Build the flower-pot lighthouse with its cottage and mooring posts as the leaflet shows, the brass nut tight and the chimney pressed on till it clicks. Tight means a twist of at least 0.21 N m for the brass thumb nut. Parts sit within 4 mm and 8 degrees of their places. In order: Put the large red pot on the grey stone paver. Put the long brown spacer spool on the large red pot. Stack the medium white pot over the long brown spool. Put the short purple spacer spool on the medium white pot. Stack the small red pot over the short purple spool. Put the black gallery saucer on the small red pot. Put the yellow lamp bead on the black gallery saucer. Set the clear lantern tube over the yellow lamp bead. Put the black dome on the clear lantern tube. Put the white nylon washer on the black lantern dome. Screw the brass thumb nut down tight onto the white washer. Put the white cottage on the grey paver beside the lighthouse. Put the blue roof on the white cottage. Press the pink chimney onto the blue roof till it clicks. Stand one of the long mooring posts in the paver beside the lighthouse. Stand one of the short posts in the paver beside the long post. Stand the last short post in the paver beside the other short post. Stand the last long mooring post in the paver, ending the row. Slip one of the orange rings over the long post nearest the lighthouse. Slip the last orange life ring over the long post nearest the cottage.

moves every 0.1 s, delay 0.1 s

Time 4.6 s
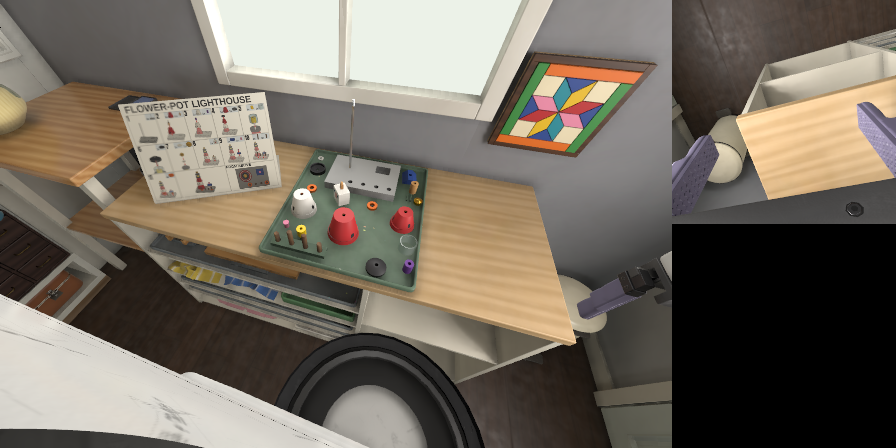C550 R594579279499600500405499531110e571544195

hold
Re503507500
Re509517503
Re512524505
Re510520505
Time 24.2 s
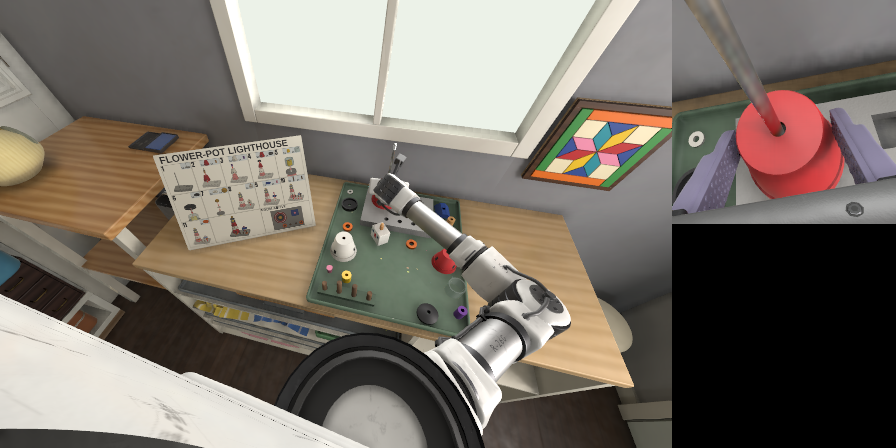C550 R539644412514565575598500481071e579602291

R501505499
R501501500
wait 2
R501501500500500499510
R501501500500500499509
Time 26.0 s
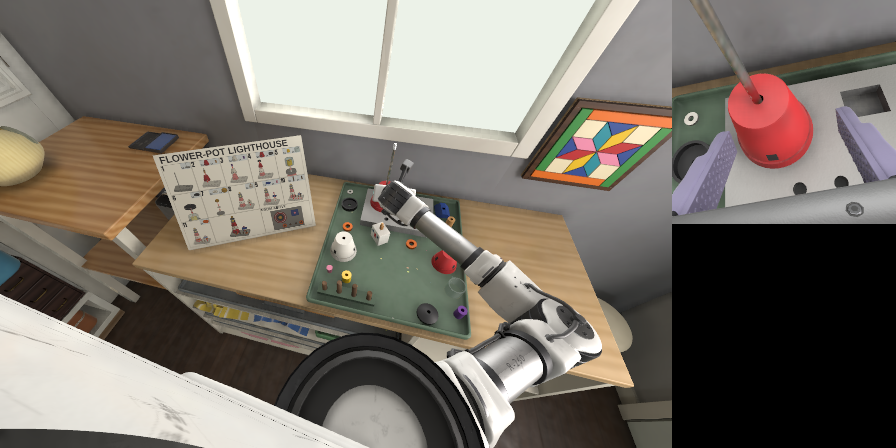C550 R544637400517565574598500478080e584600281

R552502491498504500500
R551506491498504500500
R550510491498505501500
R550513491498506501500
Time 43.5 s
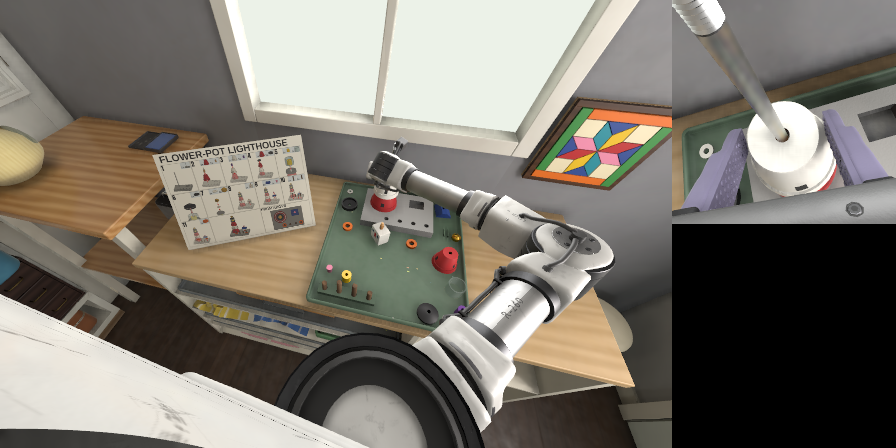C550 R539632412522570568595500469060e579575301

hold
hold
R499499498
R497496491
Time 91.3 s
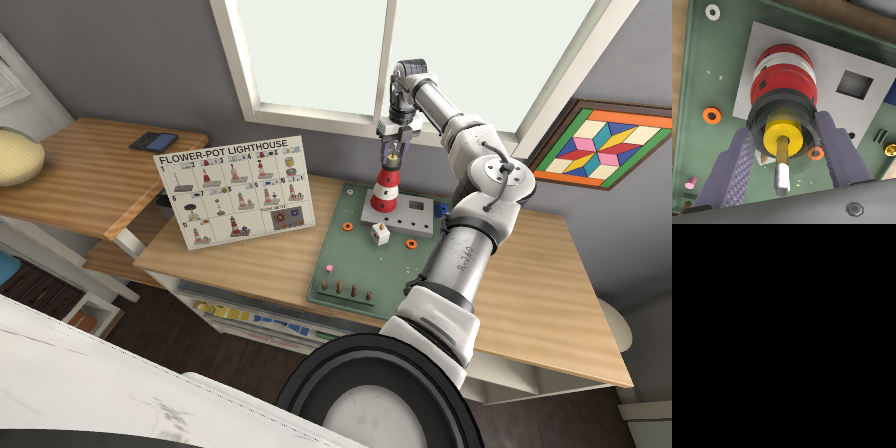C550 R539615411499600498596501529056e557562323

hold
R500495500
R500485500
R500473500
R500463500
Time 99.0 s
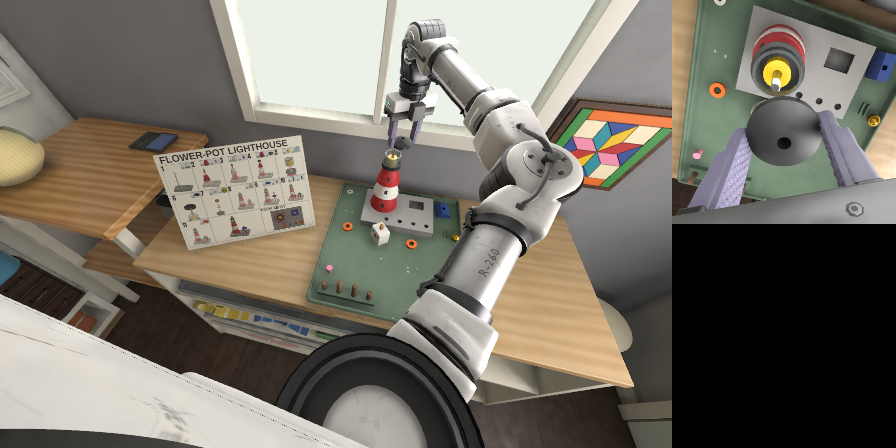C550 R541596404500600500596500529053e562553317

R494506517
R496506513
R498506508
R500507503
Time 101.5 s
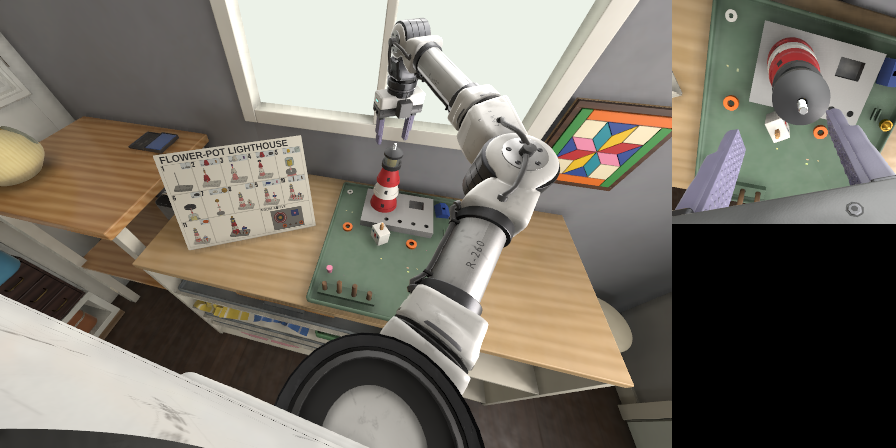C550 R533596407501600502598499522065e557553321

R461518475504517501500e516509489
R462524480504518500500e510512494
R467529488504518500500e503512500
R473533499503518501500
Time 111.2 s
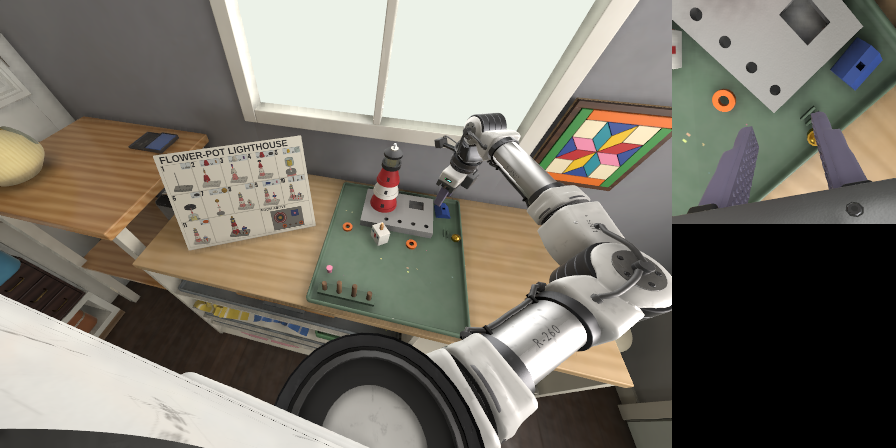C550 R576631384495600508569497573043e586571289

R525528490498481498500
R525528490498481498500
R524528490497482497500
R524527490497482497500
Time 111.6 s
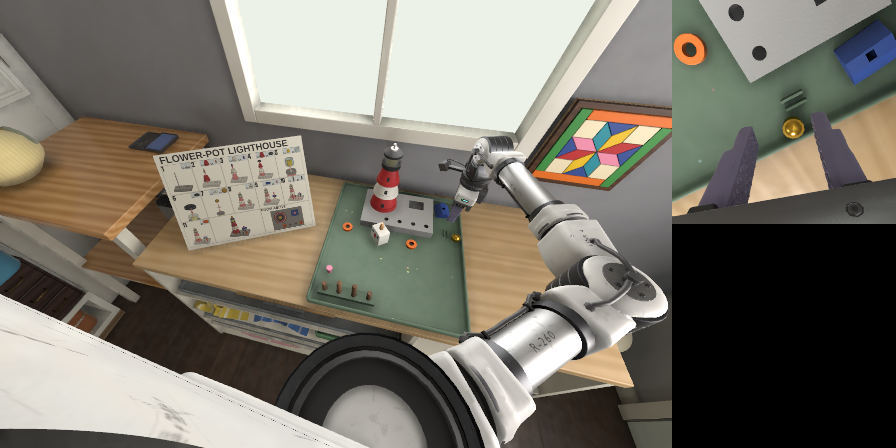C550 R586643380497600504545498589043e586576287

R522526491498483498500
R517520492498487499500
R512513495499491499500
R506507498
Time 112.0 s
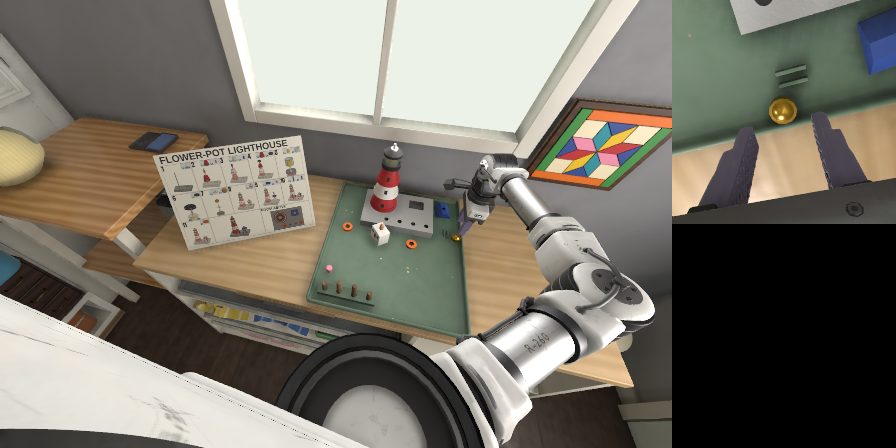C550 R595653376499600500525500597043e586580287

R502502499500499499500
hold
hold
R499510500
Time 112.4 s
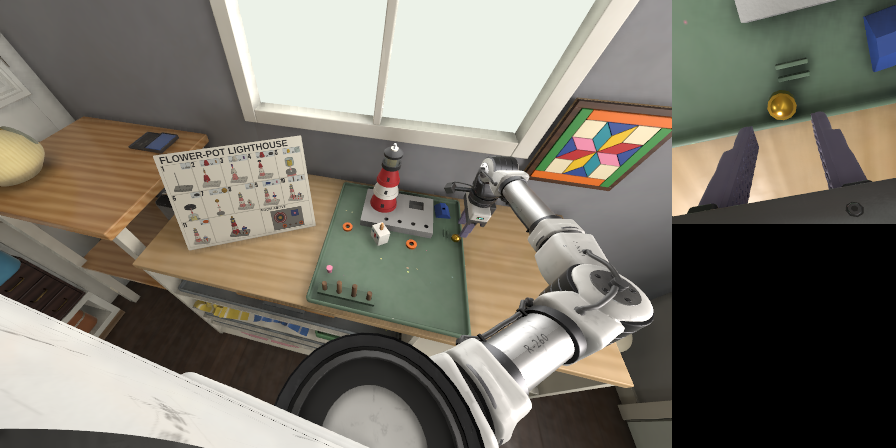C550 R596654376500600500522500598043e586581287

R498521500
R498527500
R500525500
R500520500
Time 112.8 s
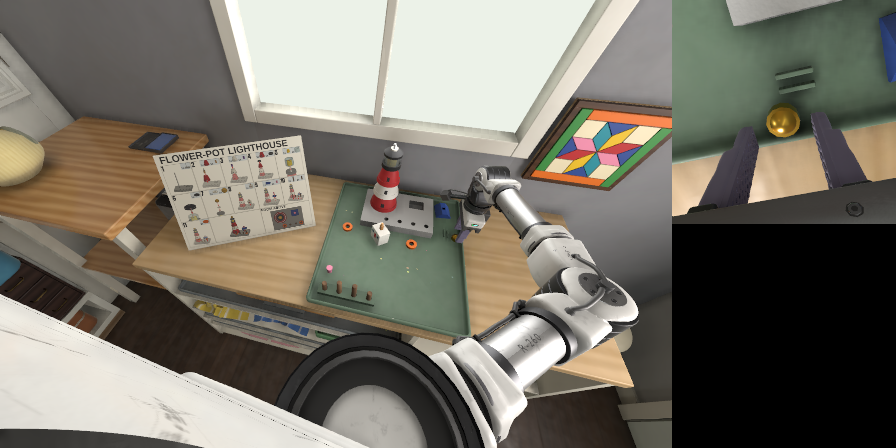C550 R595663376500600500522500597043e586584287

R500513500
R500507500
hold
hold
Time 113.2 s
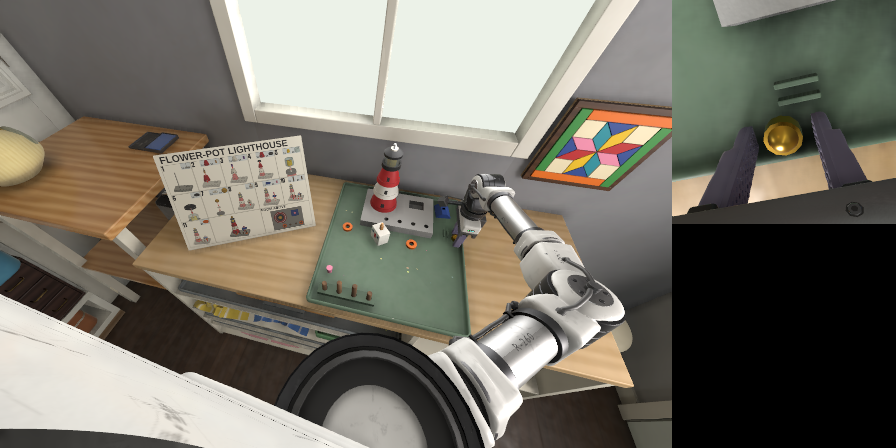C550 R595667376500600500522500597043e585588288

R500500500500500500460
R500500500500500500460
R500500500500500500460
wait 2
R500500500500500500468
hold
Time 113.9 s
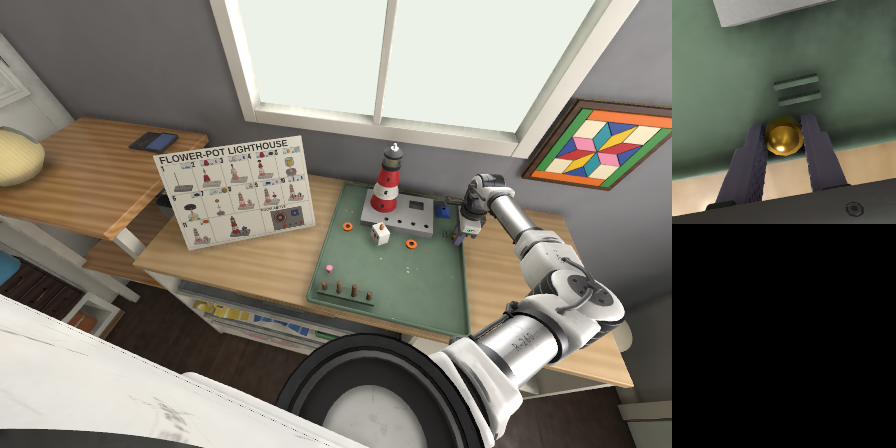C550 R595667376500600500522500597027e585588288

hold
R500498500
R499489501
R497479503e502492499
R489469507500499500500e501488503
R480462513500498500500
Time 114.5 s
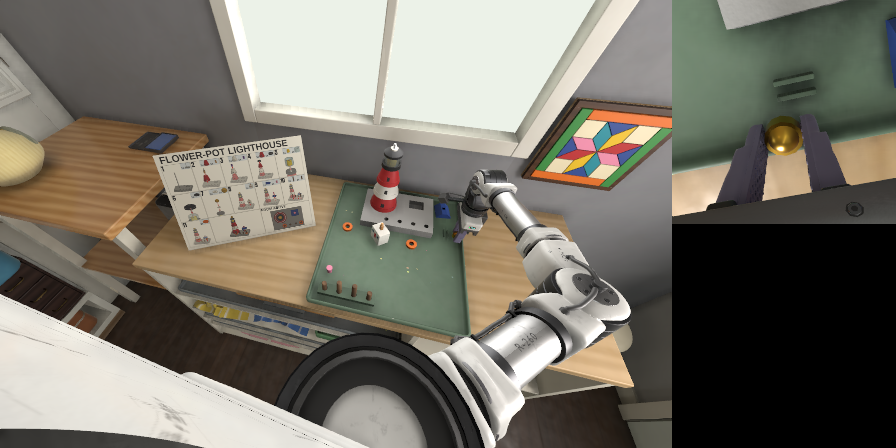C550 R595663376500600500522500597027e585586288

R475458517500497500500
R474458517500497501500
R474457517499497501500
R473457518499497500500
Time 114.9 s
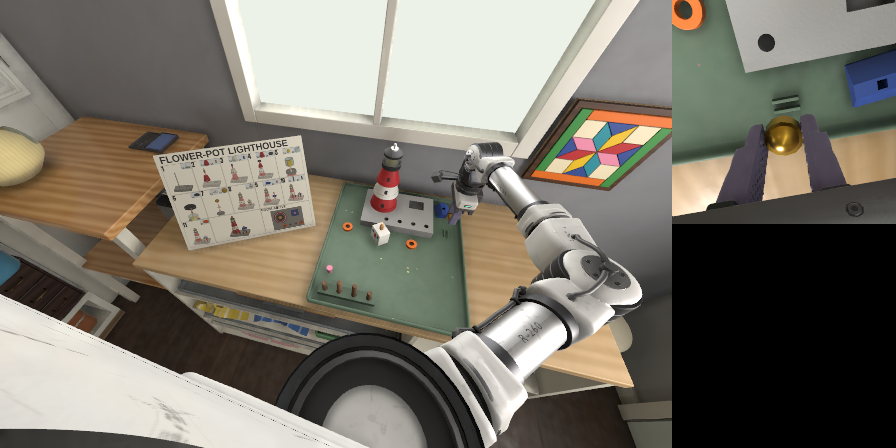C550 R585646382500600500519500598027e584578292

R473457518500497500500
R474457518
R474458518500498500500
R473458518500497500500
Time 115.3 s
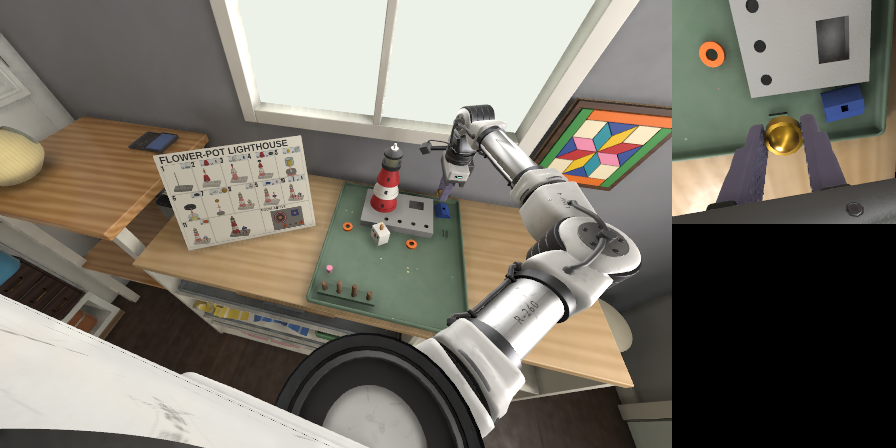C550 R574627390500600500515500599027e580568300

R472459518500496500500
R471460519500497500500
R469462520500497500500
R468464521500496500500
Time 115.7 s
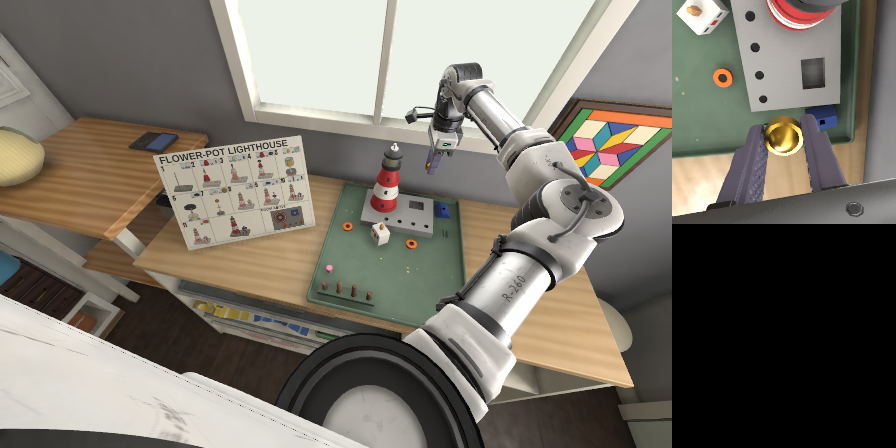C550 R562610398500600500510500599027e572559309

R467470522
R467477523500498500500
R472486518
R480494513501499500500
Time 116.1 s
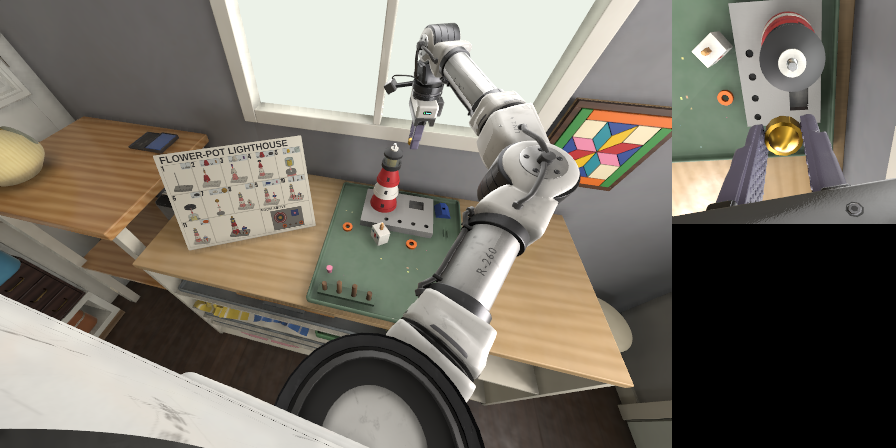C550 R548597407500600499506501600027e560553319

R491499507
R497500502
hold
hold
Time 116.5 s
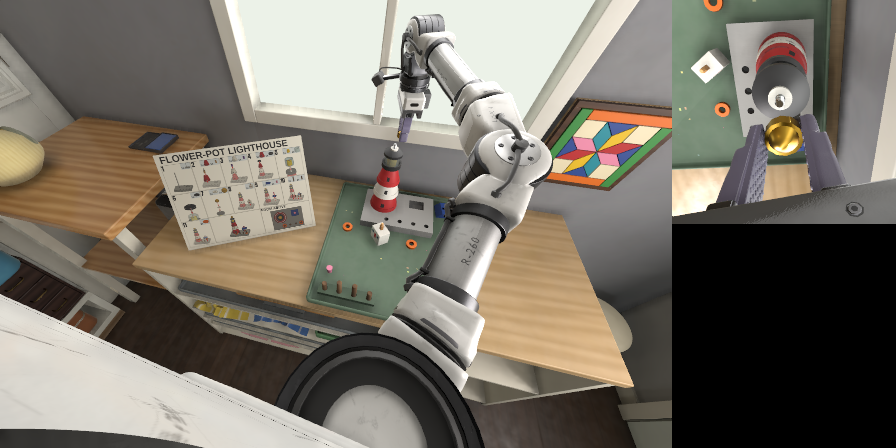C550 R542595411500600500505500600027e555552322

R494504501
R489508501
R490509501
R496508500
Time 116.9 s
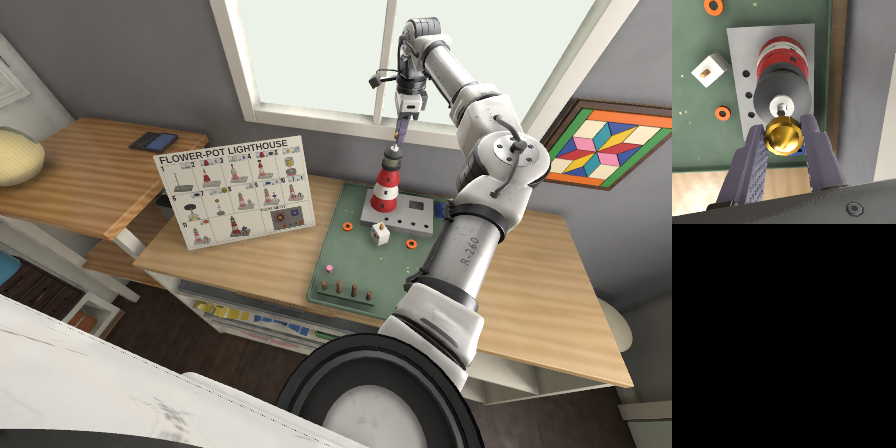C550 R540597411500600500505500600027e555553323

R499507500
R500507500
R500508500
R500508500
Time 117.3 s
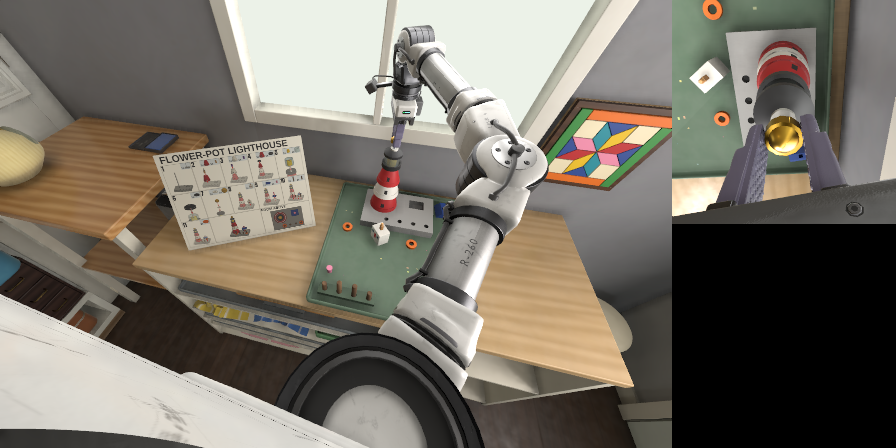C550 R539600411500600500505500600027e555554323

hold
hold
hold
R500500501500523500500
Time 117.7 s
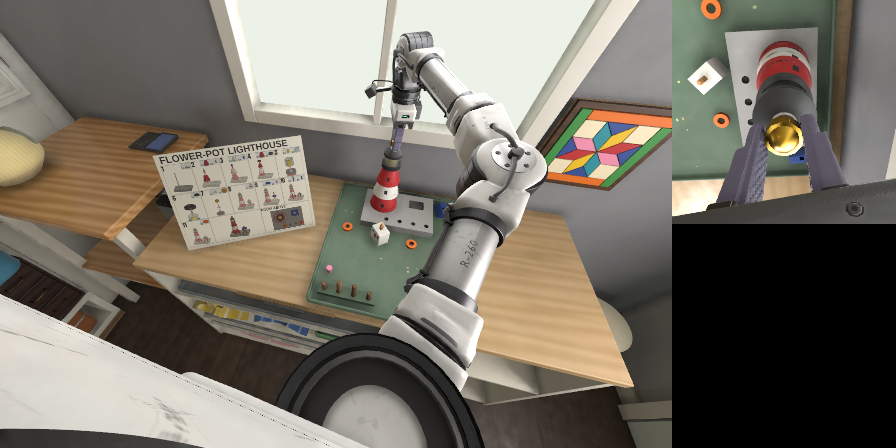C550 R539602411500600500505500600027e556555323

R500500501500546500500
R500500501501555500500
R500500501501556500500
R500500501501556500500
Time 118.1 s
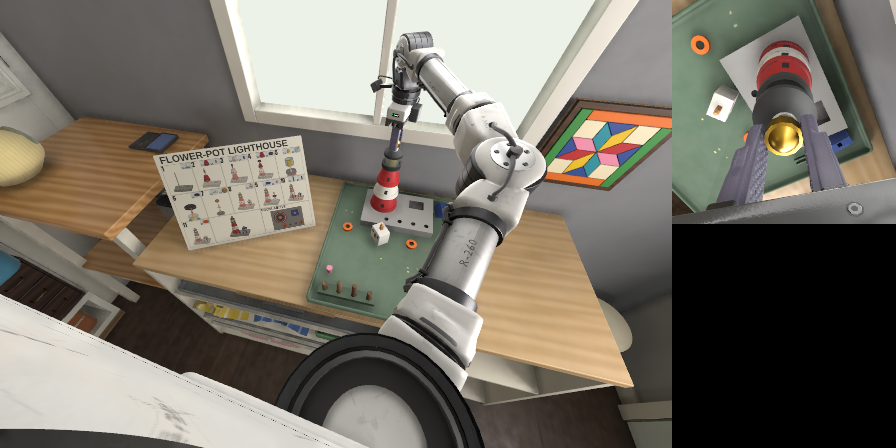C550 R539602411500600500555500584027e556555323

R500500501501556500500
R500500501501556500500
R500500501501556500500e501502500
R500500501501556500500
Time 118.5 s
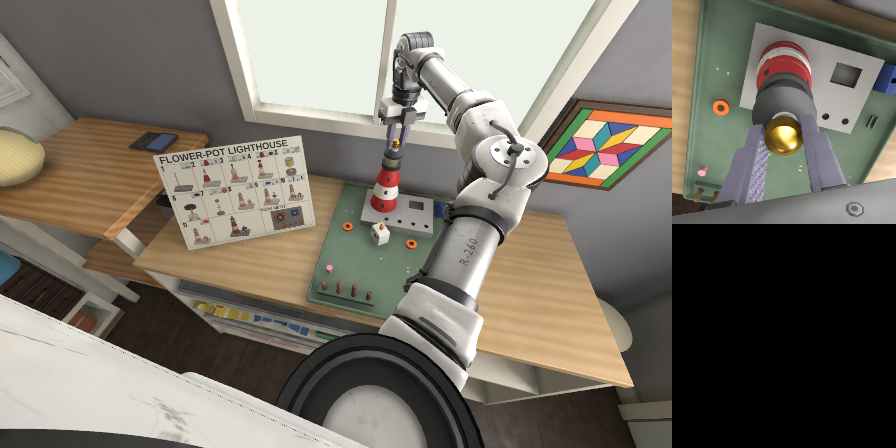C550 R539602411500600499599500516027e556554323

R500500501501557500500
R500500501501557500500
R500500501500556500500
R501500501500556500500
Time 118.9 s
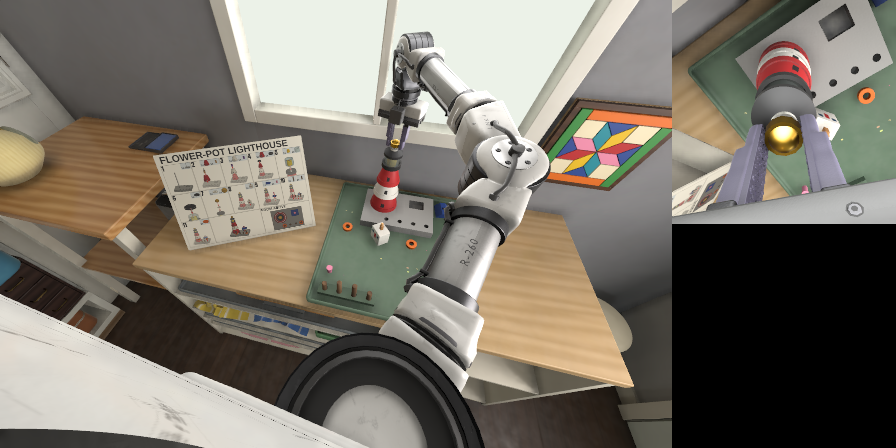C550 R539602411500600500579500438027e556554323

R501500501501556500500
R501500501501557499500
R501500501500557500500
R500500501501556500500
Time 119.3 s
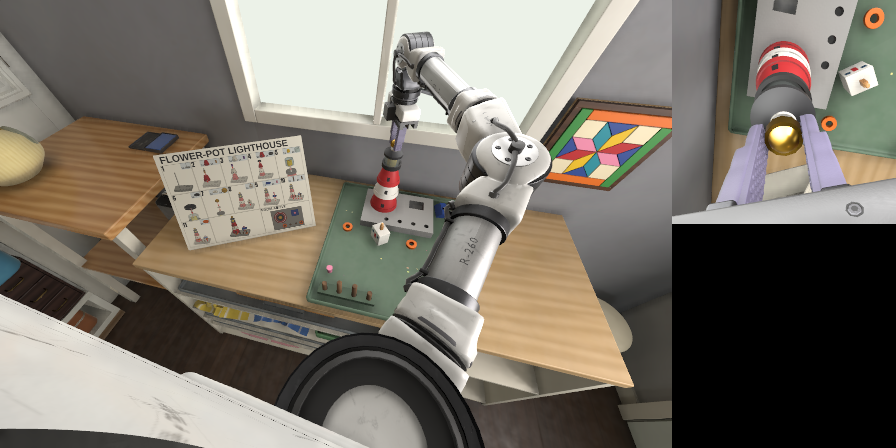C550 R539602411500600500507500400027e556553322

R501500501501556500500
R501500500500556500500
R501500500500552500500
R500500500501533500500
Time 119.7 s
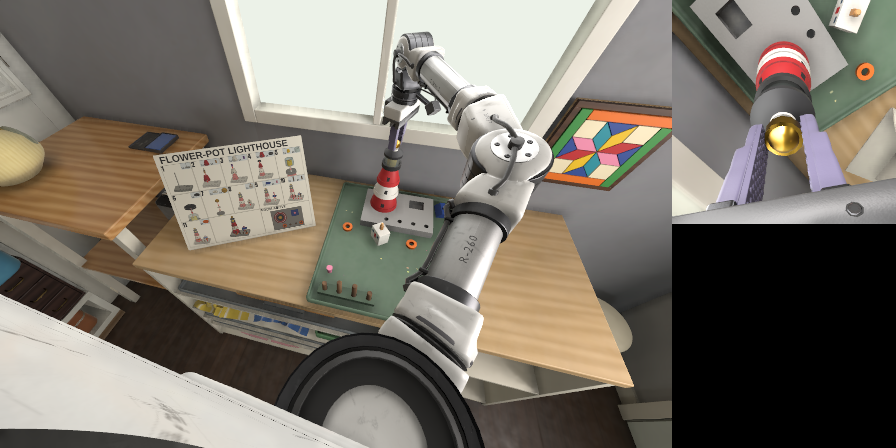C550 R539602411500600500431500427027e555551322

hold
R500500500500502500500
hold
hold
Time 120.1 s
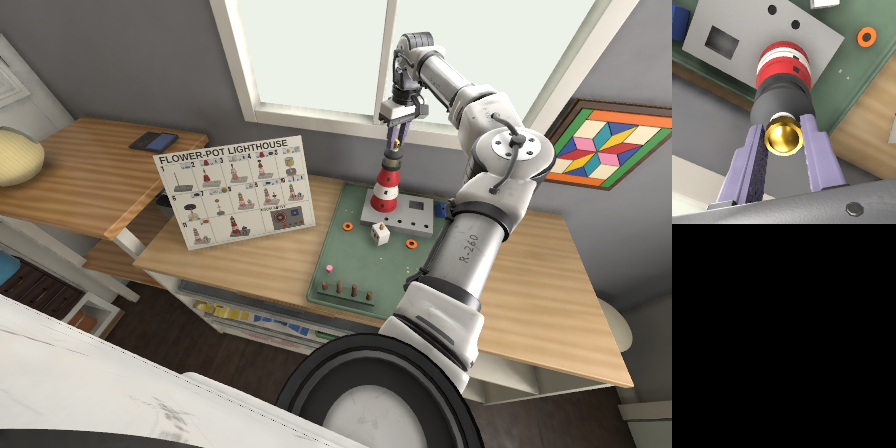C550 R539602411500600500413500450027e555551322

R500500500500500500510
R500500500500500500507
hold
hold
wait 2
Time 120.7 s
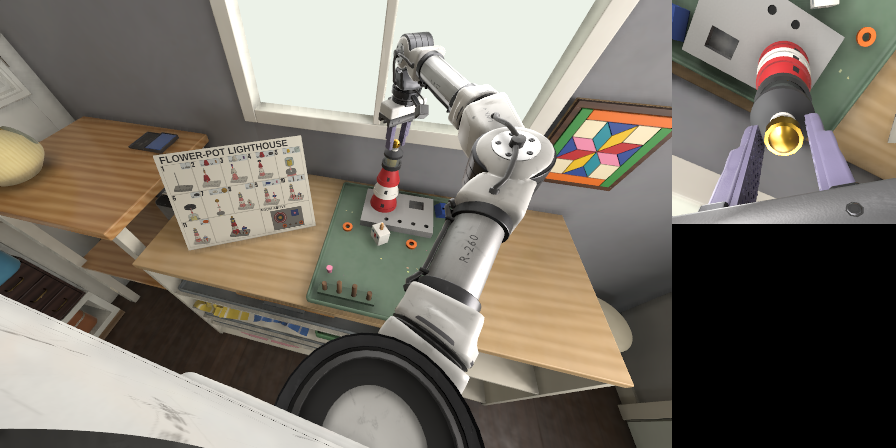C550 R539602411500600500413500450034e555551322

R500500500500496499500
R500500500500478499500
R500500500499458500500
R501500500499448500500
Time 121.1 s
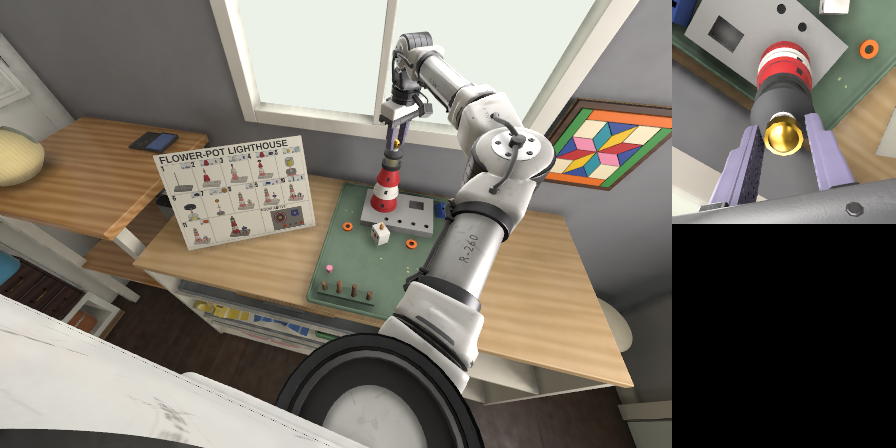C550 R539602411500600500426500432034e555551322

R500500501500447500500
R500500500500447500500
R500500500499447500500
R500500500499447500500
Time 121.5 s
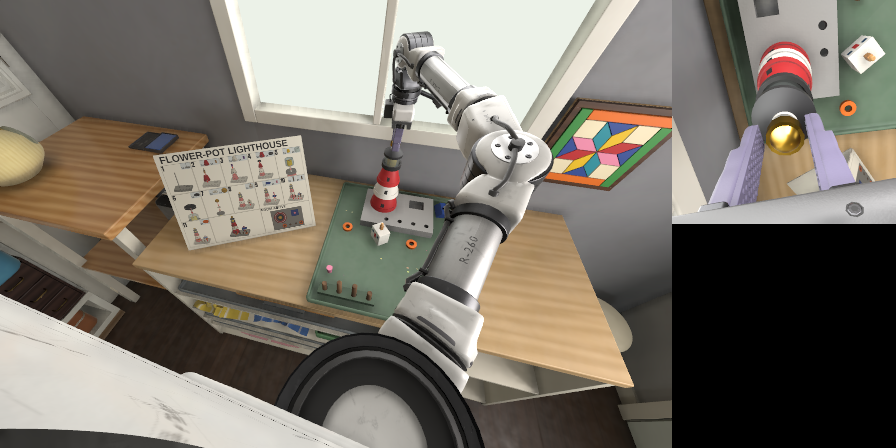C550 R539602411500600500496500400034e555552322

R500500500500446500500
R500500500500446500500
R500500500500447500500
R500500500500447500500
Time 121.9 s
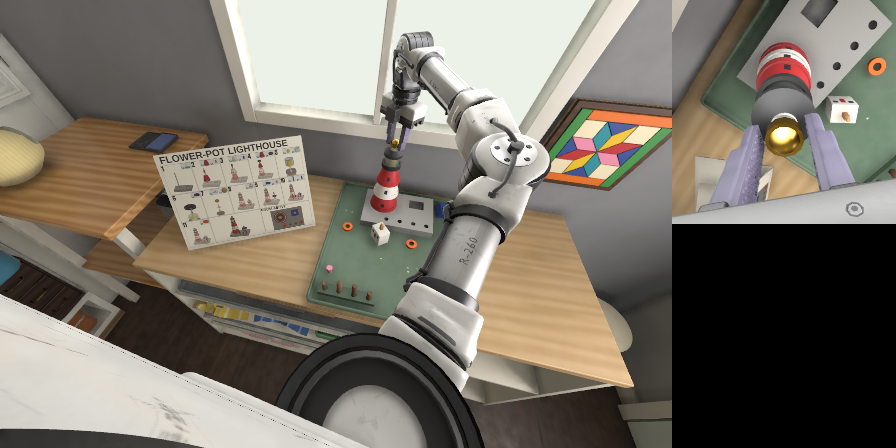C550 R539602411500600500569500427034e555553323

R500500500500447500500
R500500500500447500500
R500500500500446500500
R500500500499446500500
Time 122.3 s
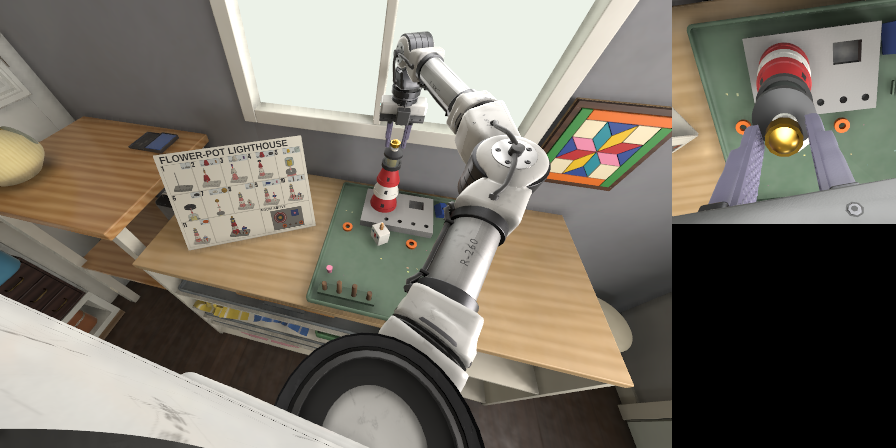C550 R539602411500600500600500498034e556554323

R500500500499447500500
R500501500500447500500
R500501500500447500500
R500500500500447500500
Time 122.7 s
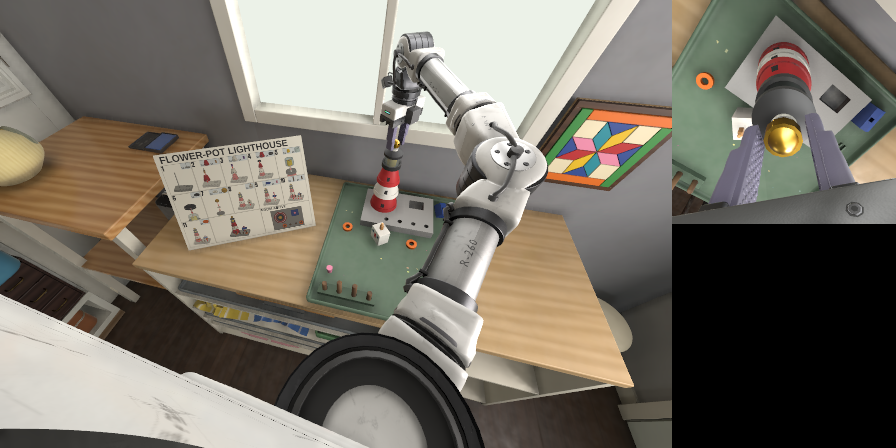C550 R539602411500600500572500570034e556555323

R500499500500446500500
R500500500500446500500
R500500500500447500500
R500500500499447500500
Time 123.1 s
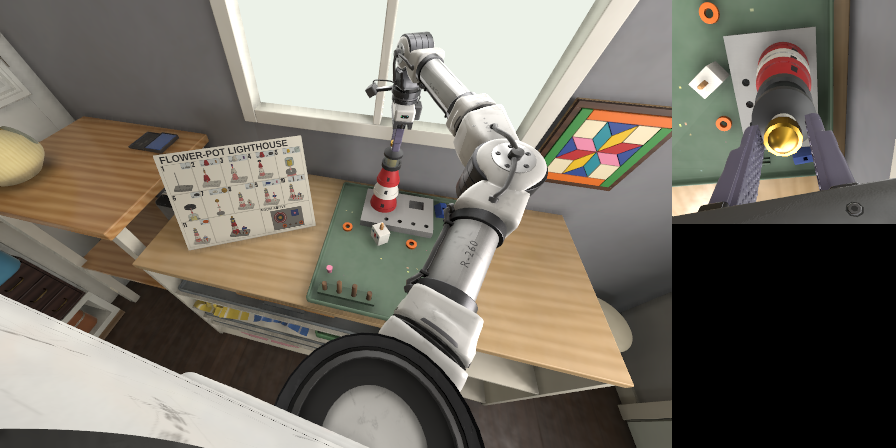C550 R539602411500600500500500600034e556556323

R500500500499447499500
R500500500500447500500
R500500500500450500500
R500500500500468500500
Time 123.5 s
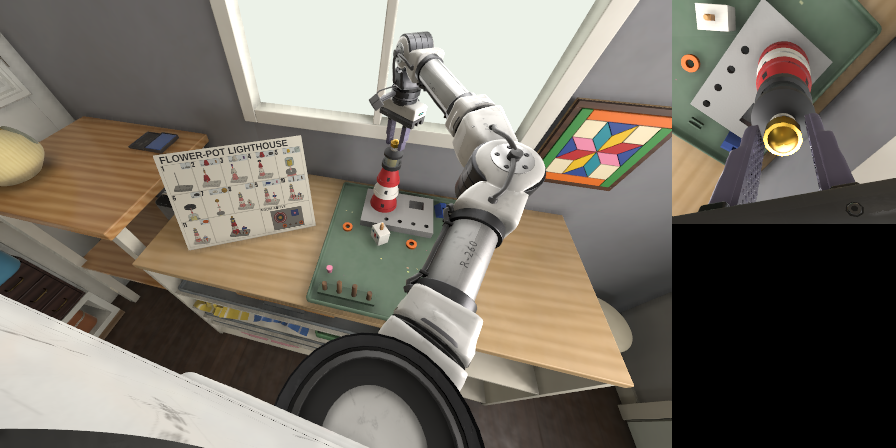C550 R539602411500600500429500571034e556556323

hold
hold
R500500500500500500466
hold
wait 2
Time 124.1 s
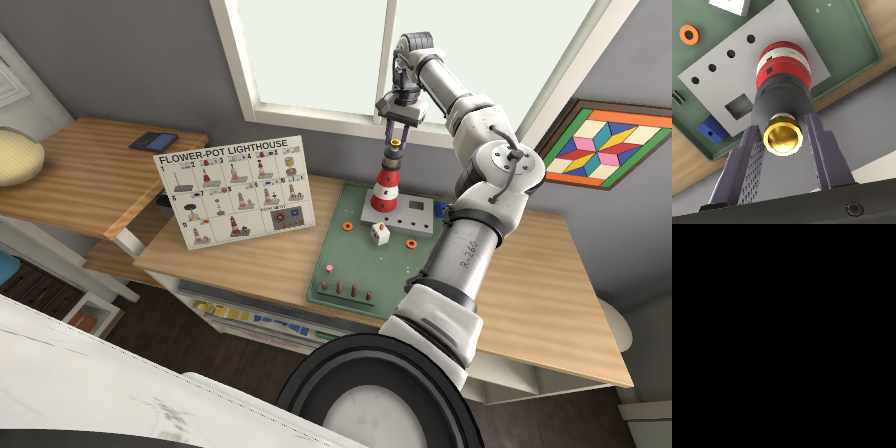C550 R539602411500600500417500556034e556556323

hold
hold
R500500500500504500500
R500500500500522500500
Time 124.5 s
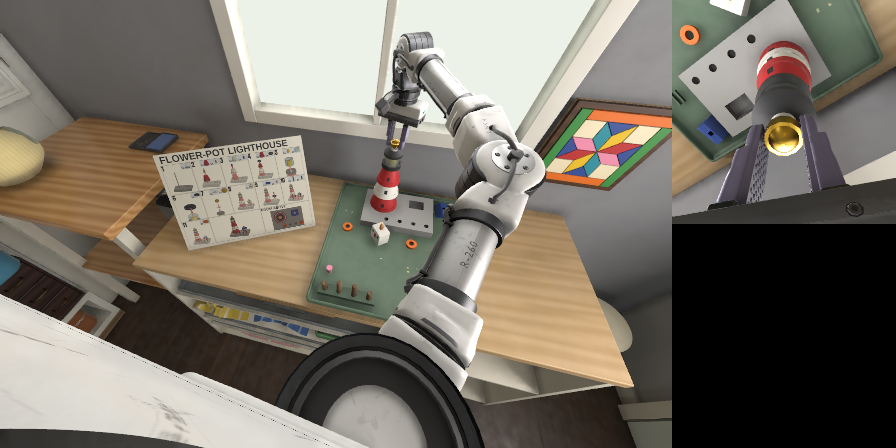C550 R539602411500600500417500557026e556556323

R500500500500542500500
R500500500500552500500
R500500500501553500500
R500500500501553500500
